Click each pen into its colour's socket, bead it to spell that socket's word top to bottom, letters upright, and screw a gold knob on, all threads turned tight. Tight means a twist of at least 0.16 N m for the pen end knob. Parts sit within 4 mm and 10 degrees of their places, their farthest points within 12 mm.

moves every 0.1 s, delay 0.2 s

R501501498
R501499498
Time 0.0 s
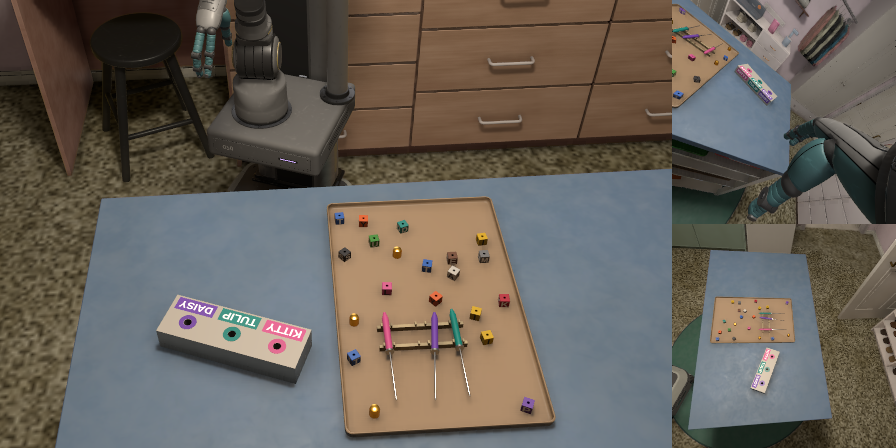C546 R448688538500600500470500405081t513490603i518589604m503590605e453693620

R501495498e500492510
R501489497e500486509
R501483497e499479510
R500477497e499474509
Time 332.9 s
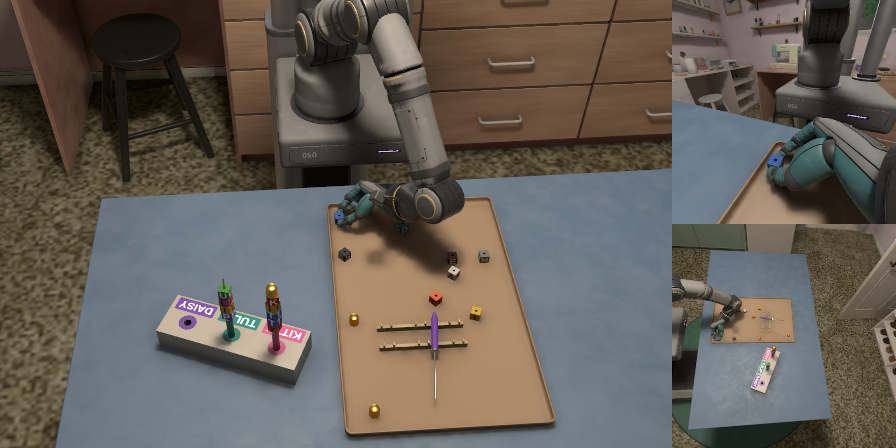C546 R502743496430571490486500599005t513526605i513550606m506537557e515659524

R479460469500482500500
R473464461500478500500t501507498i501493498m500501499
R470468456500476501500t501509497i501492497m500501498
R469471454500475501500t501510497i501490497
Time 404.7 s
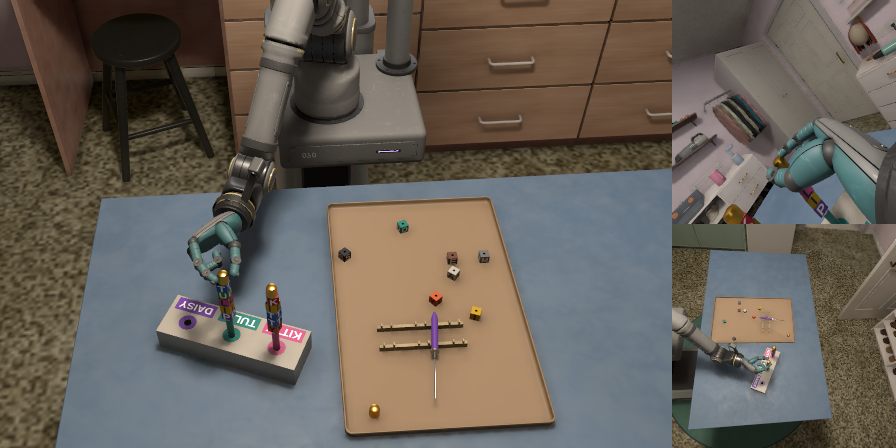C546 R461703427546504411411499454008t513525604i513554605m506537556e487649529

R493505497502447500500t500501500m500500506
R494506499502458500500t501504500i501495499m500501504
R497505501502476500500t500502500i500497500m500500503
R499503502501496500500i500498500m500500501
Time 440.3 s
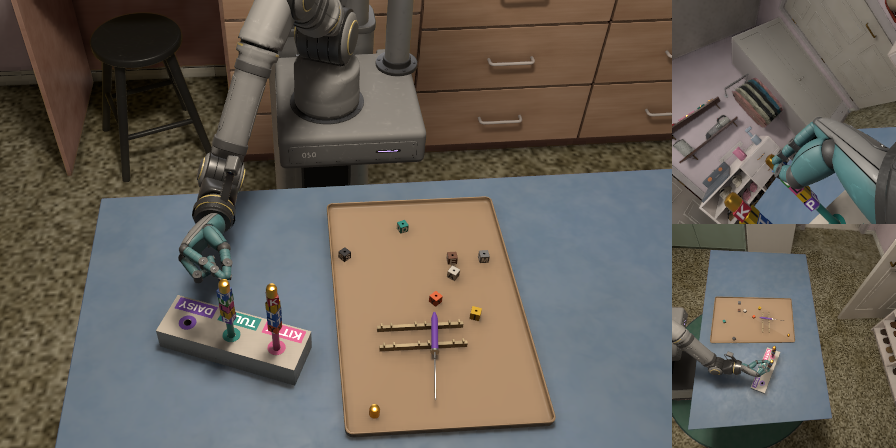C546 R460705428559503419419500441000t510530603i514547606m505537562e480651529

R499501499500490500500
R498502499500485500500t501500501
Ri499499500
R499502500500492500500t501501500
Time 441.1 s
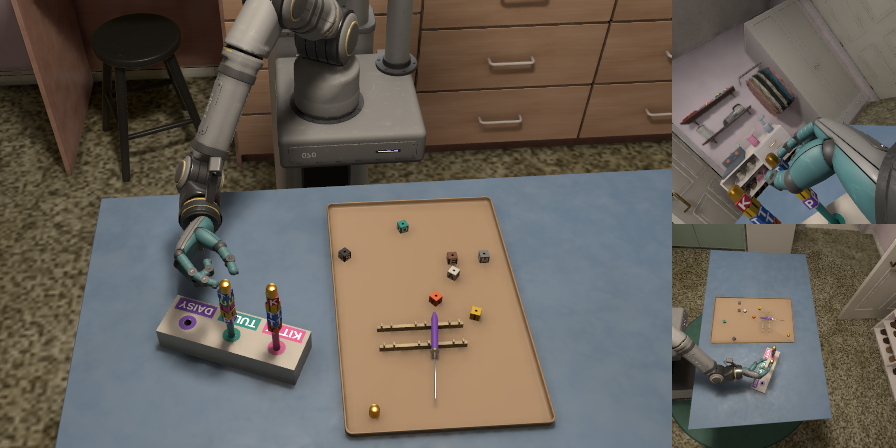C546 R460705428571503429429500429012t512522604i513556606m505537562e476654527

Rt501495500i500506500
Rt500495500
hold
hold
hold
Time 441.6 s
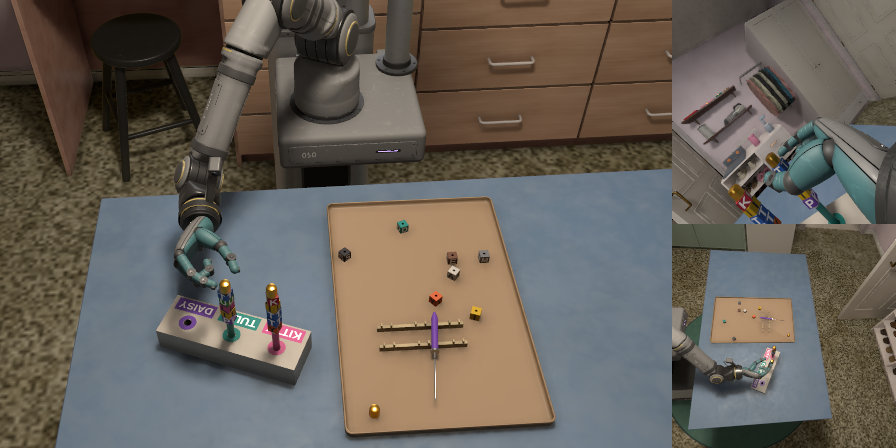C546 R460705428571503430430500429018t513518604i513561606m505537562e476654527

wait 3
R500502500500502500500
R500502500500503500500
R501502500500505500500
R501501499500506500500
R501501499500506500500
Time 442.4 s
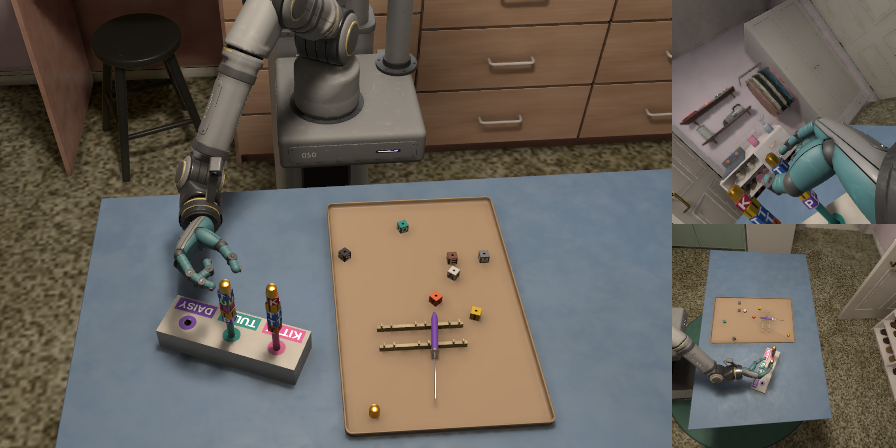C546 R460705428570503429429500430020t513517604i513562606m505537562e476654528

R501501499500506500500
R501502499501506500500
R502501499501506500500
R501501499500506500500
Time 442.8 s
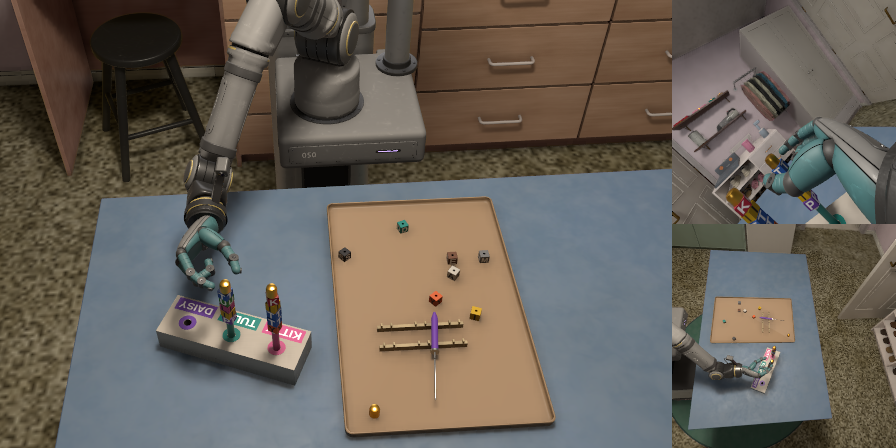C546 R460705427565503424424500435020t513517604i513562606m505537562e477653528

R501501499500506500500
R501502500500507500500
R502501499500507500500
R502501499500506500500
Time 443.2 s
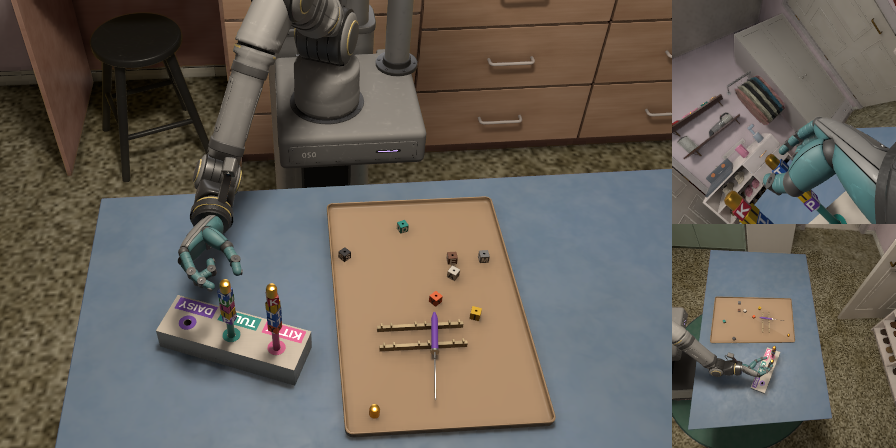C546 R460705427560504420420500440020t513517604i513562606m505537562e479652528

R501501499500506500500
R501501499500506500500
R501501499500506500500
R501501499500506500500
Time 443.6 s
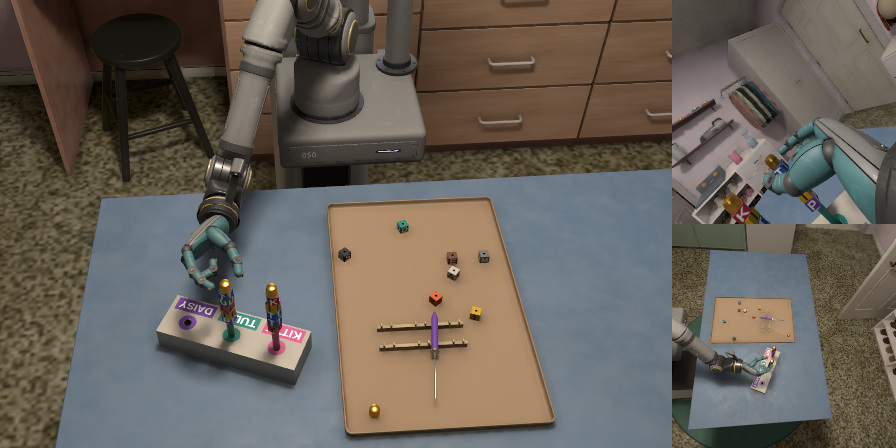C546 R460705427554504416416500446020t513517604i513562606m505537562e481651529

R501501499501506500500
R501501499501507500500
R501502499500507500500
R501502499500507500500
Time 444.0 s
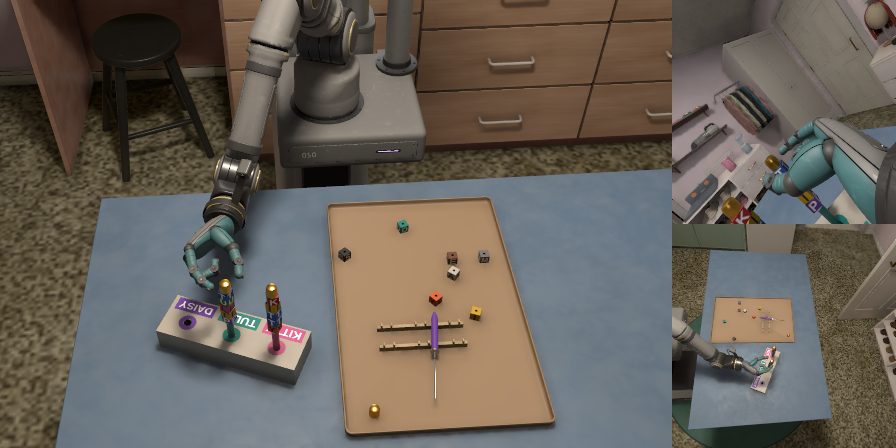C546 R461705426549504413413500451020t513517604i513562606m505537562e482651529

R502502499500506500500
R502501499500506500500
R501501499500506500500
R501501499500506500500
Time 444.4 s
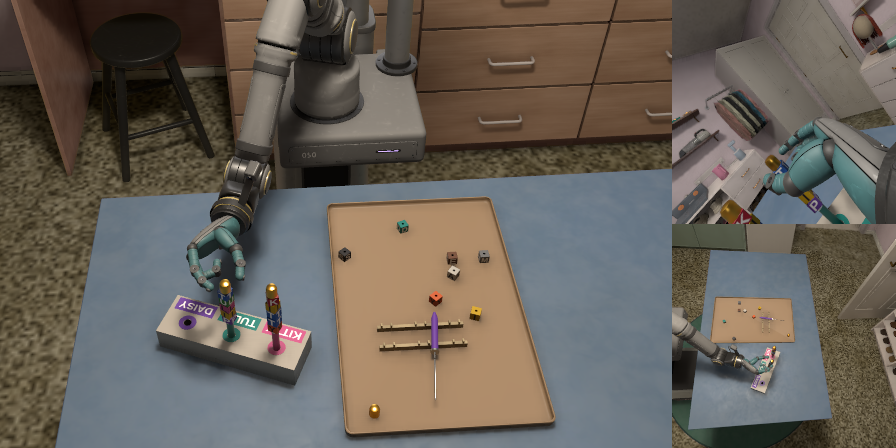C546 R461705426542504409409500458020t513517604i513562606m505537562e484650529

R501501499500506500500
R501501499500506500500
R501501499500507500500
R501501499500507500500
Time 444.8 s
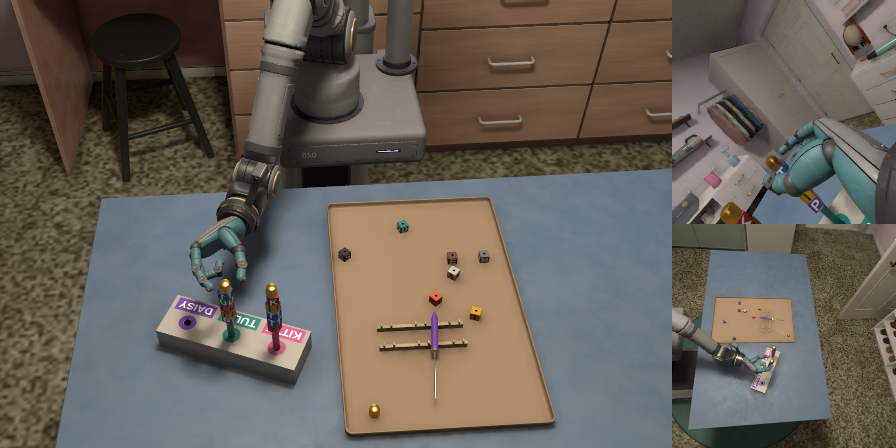C546 R461705426536504407407500464020t513517604i513562606m505537562e486650529

R501501499501507500500
R501501499501506500500
R501501499500506500500
R501501499500506500500
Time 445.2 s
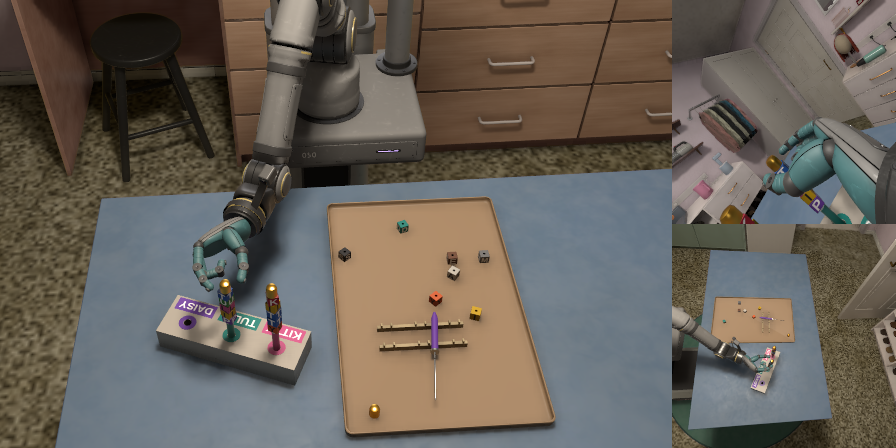C546 R461705425529505404404500471020t513517604i513562606m505537562e488650529

R501502499500506500500
R501501499500506500500
R501501499500506500500
R501501499500507500500
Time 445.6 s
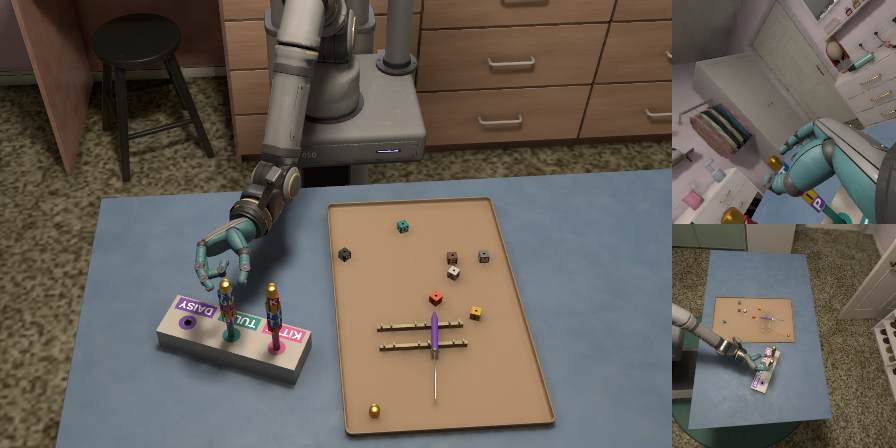C546 R461705425523505403403501477020t513517604i513562606m505537562e490650528

R501502499500507500500
R501502499500507500500
R501502498500506500500
R501501498500506500500
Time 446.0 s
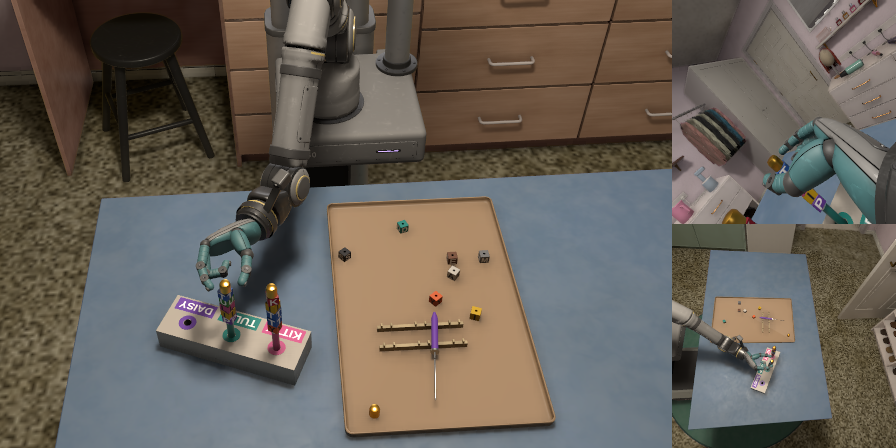C546 R462705425516505401401500484020t513517604i513562606m505537562e492650528

R501501499501506500500
R501501499
hold
R500501500500501500500
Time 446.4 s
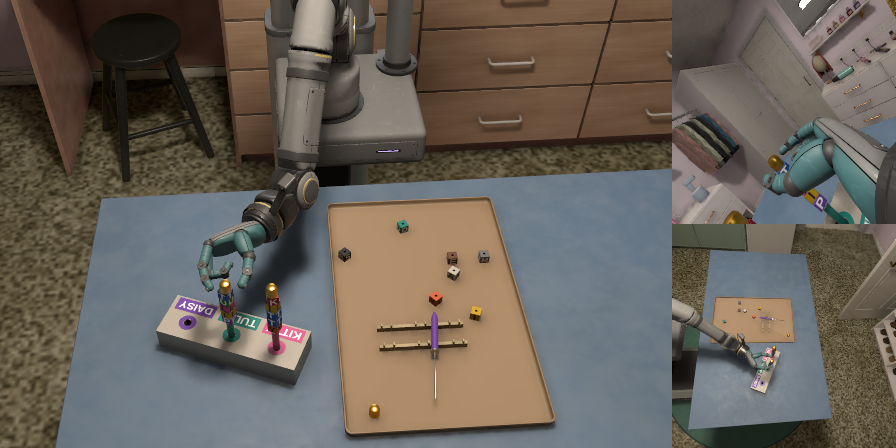C546 R462705424509505401400500491020t513517604i513562606m505537562e493651527

hold
hold
R499502500500499500500
R499502500500497500500
R498502500500495500500
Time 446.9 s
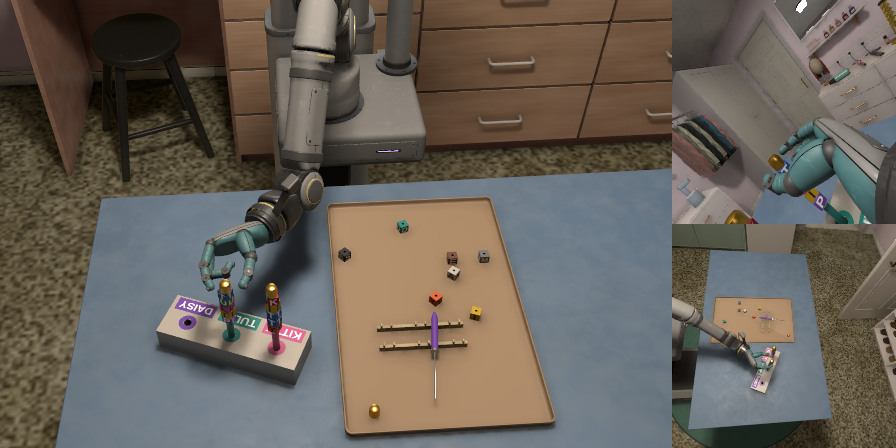C546 R462705424507506400400500493020t513517604i513562606m505537562e494651527

R498502500500495500500
R498502499500495500500
R499502499500495500500
R499502500501494500500
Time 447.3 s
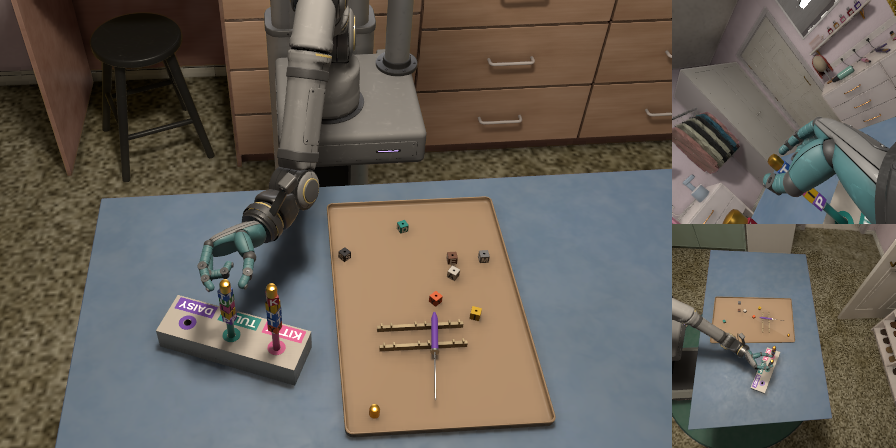C546 R462705424512506401401500488020t513517604i513562606m505537562e492651527

R499502500501494500500
R499502500501494499500
R499502500500495499500
R498502500500495499500
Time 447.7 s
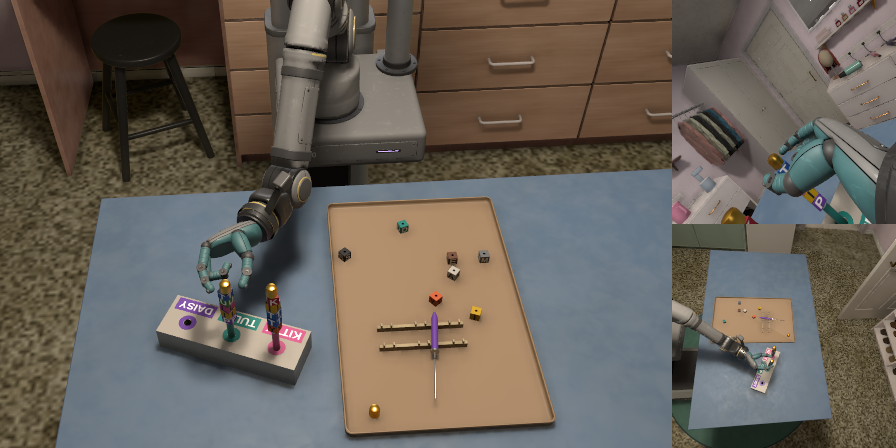C546 R462705424518506402402500482020t513517604i513562606m505537562e491650528

R498502500500495500500
R499502500500495500500
R499502500501495500500
R499502500501495500500
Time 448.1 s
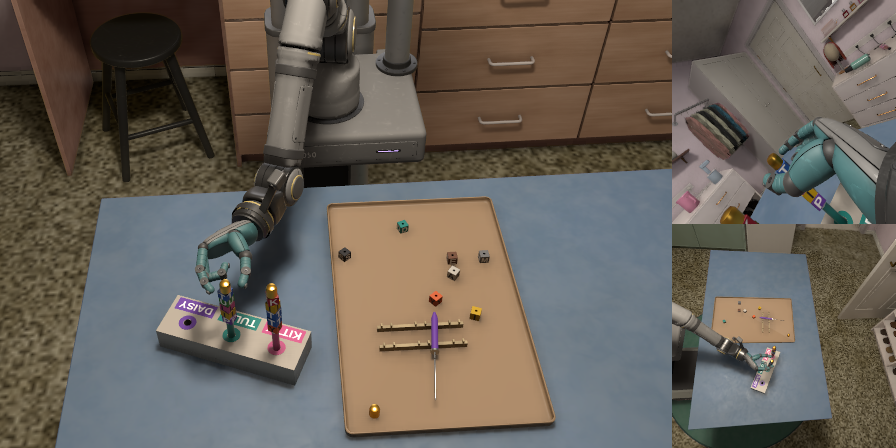C546 R462706424523506403403501477020t513517604i513562606m505537562e490650528

R499502500501494500500
R499501499500494500500
R498501499500494500500
R498501499500495499500
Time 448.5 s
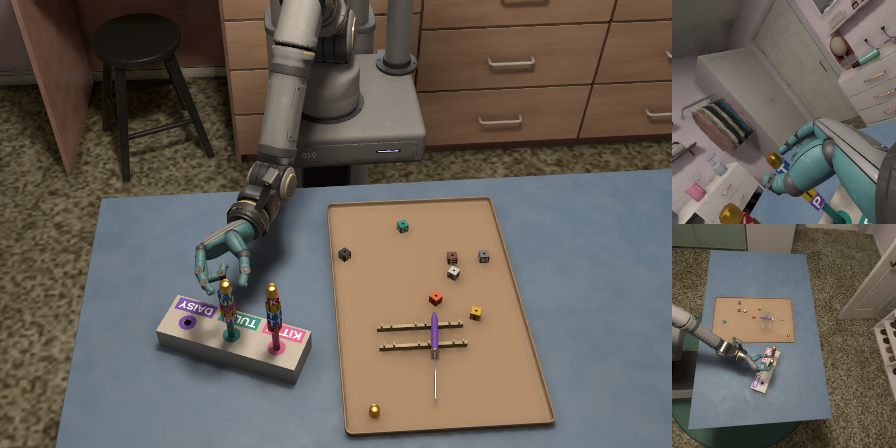C546 R462706424528507404404501472020t513517604i513562606m505537562e488650528

R499502500500495499500
R499502500500495499500
R499502500501495500500
R499502500501495500500
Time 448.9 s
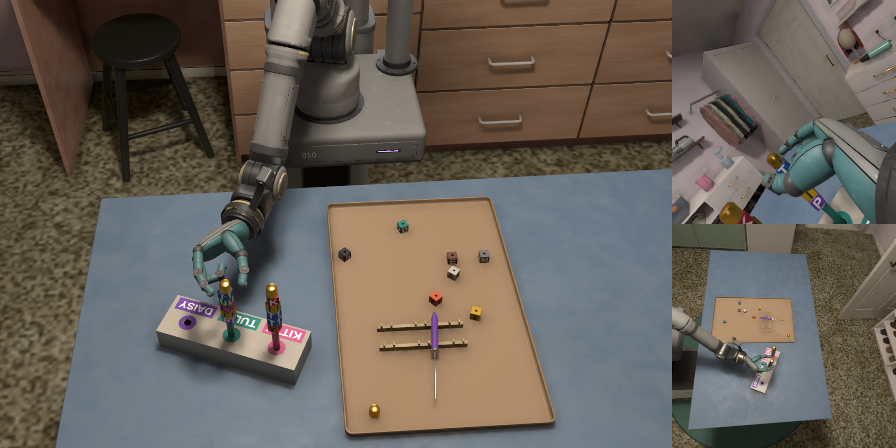C546 R462706424534507406406502466020t513517604i513562606m505537562e487650528

R499502500501495500500
R498502500500494500500
R498502499500494500500
R499502499500494500500
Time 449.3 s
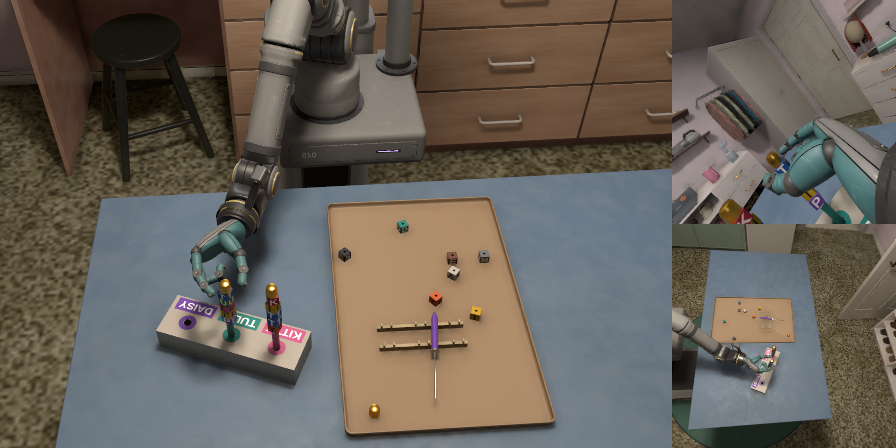C546 R461706424539507408408502461020t513517604i513562606m505537562e485650529

R499502499500495500500
R499502500500495499500
R499502500501495499500
R499502500501495499500
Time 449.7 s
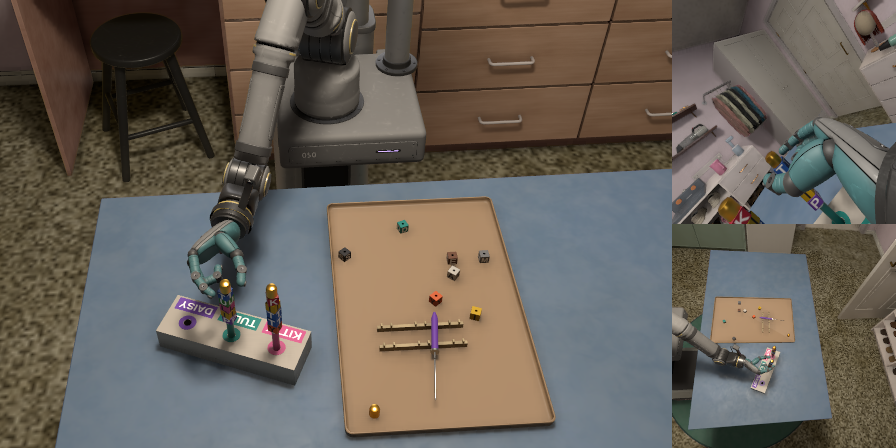C546 R461706424544507411410502456020t513517604i513562606m505537562e483651529

R499502500501495500500
R499502499500494500500
R499502499500494500500
R499502499500494500500
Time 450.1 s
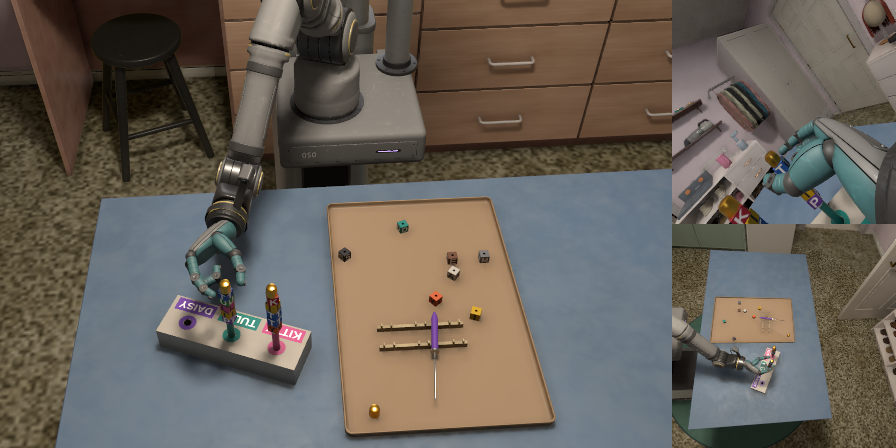C546 R461707424549507413413503451020t513517604i513562606m505537562e482651529

R499502500500495500500
R499502500500495500500
R498502500501495499500
R499502499501495500500
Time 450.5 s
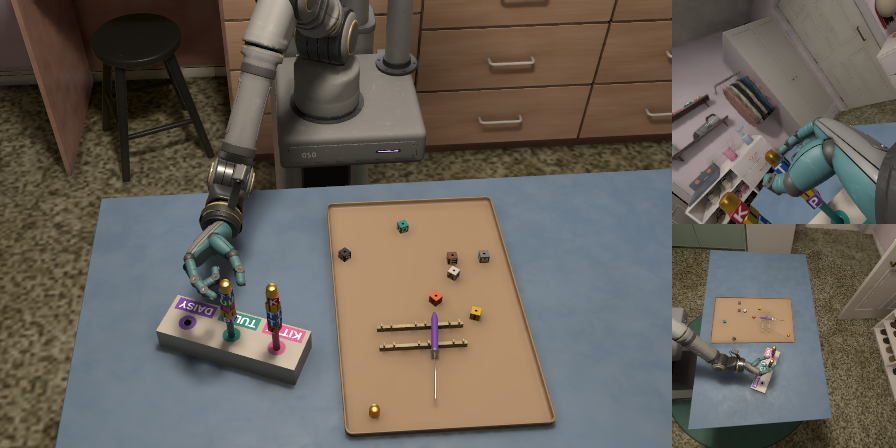C546 R461707424555508417416503445020t513517604i513562606m505537562e480652528

R499502499501495500500
R499502499500495500500
R499502500500495499500
R499502500500494499500
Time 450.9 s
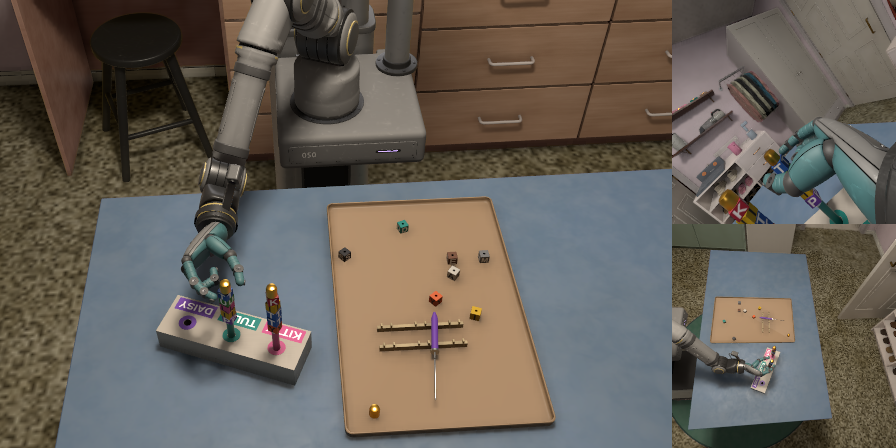C546 R461707424559508420419504441020t513517604i513562606m505537562e478652528

R499502500500494500500
R499502499500494500500
R499502499501495500500
R499501499501495500500
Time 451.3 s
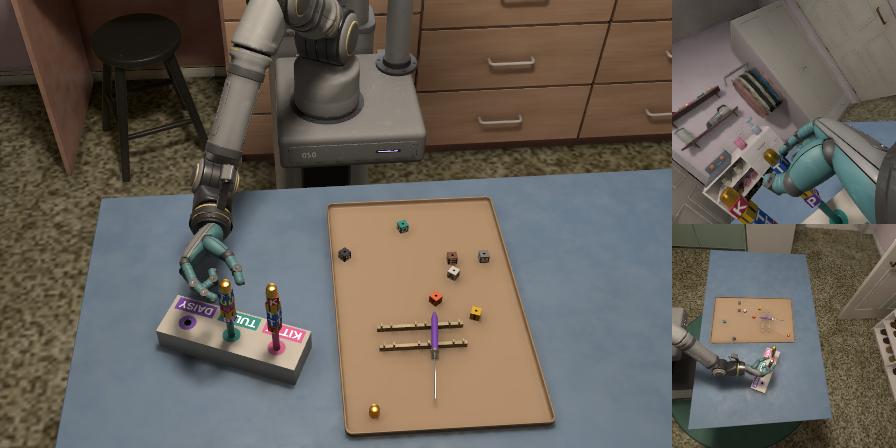C546 R461707424564508423423504436020t513517604i513562606m505537562e477653528

R499501499501495500500
R499502500500495500500
R499502500500495499500
R499502500500495499500
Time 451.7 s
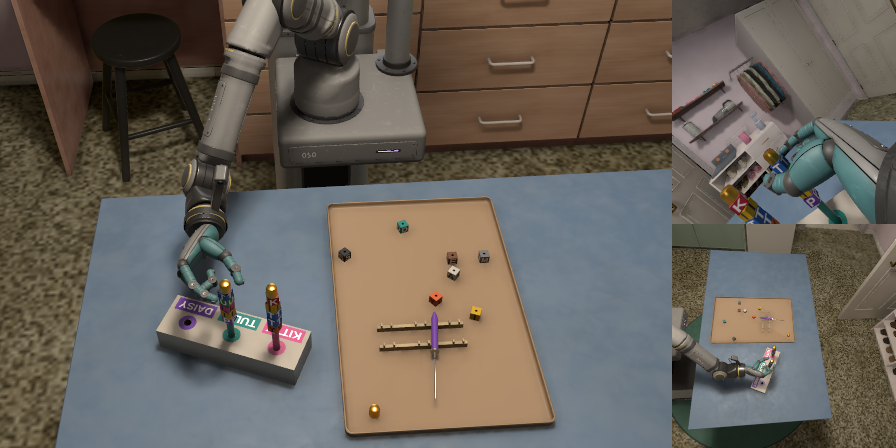C546 R461707424568508427427505432020t513517604i513562606m505537562e475654528

R499502499500494499500
R500502499500494500500
R499502499501495500500
R499502500501495500500
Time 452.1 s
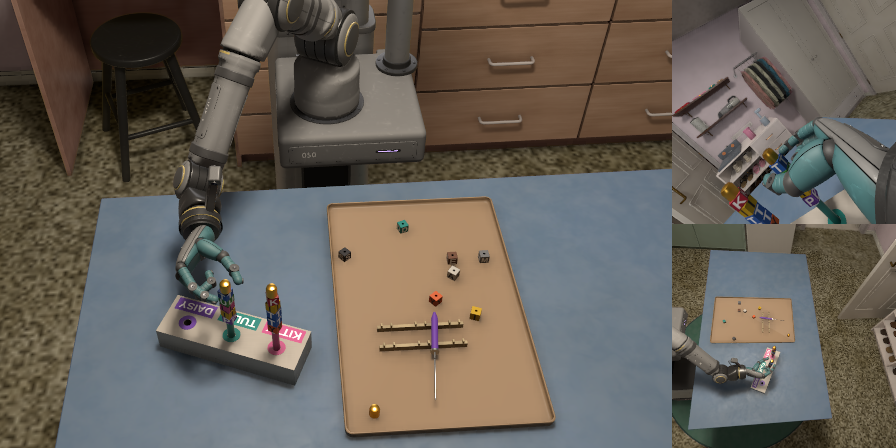C546 R461708424572508431431505428020t513517604i513562606m505537562e474656527

R499502499501495500500
R499502499500495500500
R499502499500495500500
R499502499500495500500
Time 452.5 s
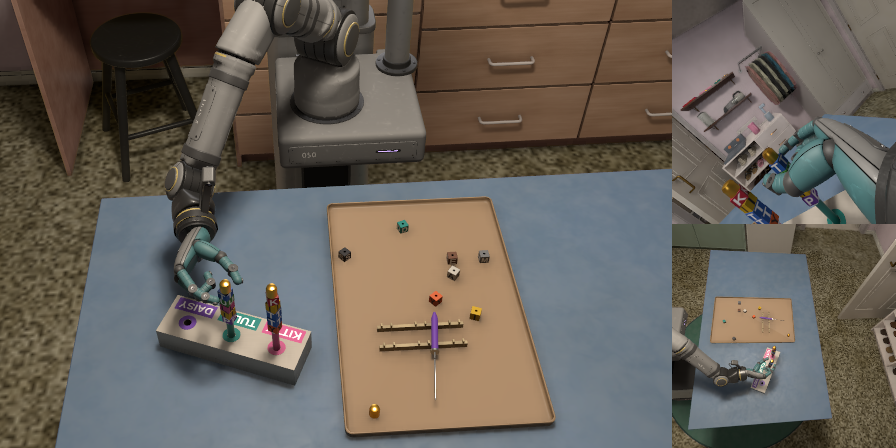C546 R461708424577508436436506424020t513517604i513562606m505537562e472657526

R500502500501494500500
R500502500500494500500
R499502500500494499500
R499502499500495499500
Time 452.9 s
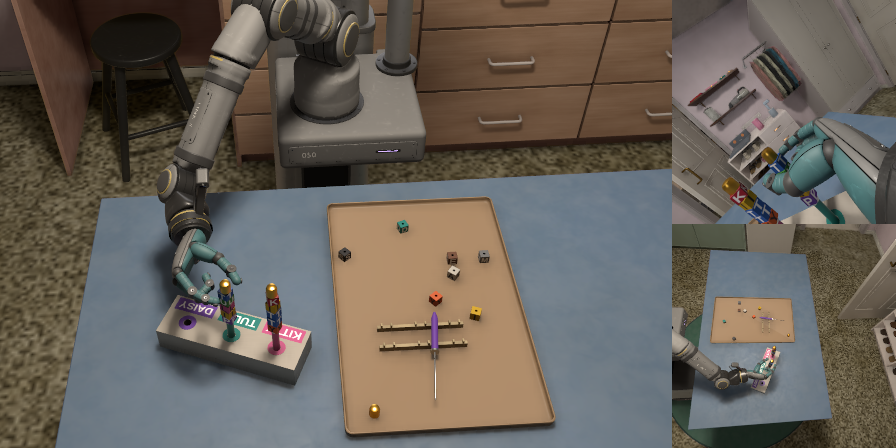C546 R461708424580508440440506420020t513517604i513562606m505537562e471659525

R499502499501495499500
R499501499500495500500
R500502499500495500500
hold
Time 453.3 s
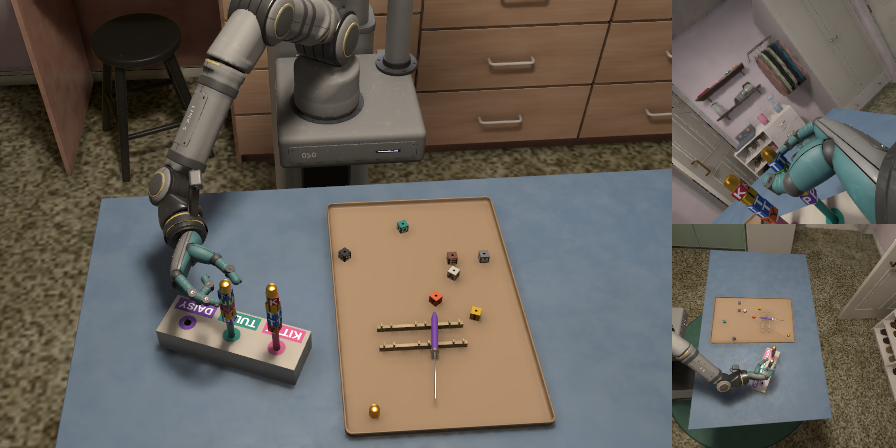C546 R461708424583508445445507417020t513517604i513562606m505537562e470661525

R500502500
hold
Rt500503500i500496500
Rt500505500i500494500
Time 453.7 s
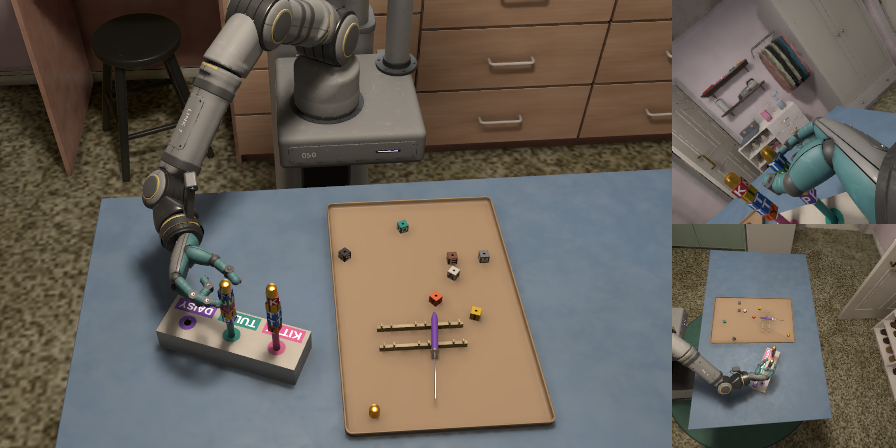C546 R461709424586508449448507415020t513517604i513562606m505537562e469662524

Rt500505500i500494500
Rt500504500i500494500
Rt500504500i500494500
Rt500504500i500494500
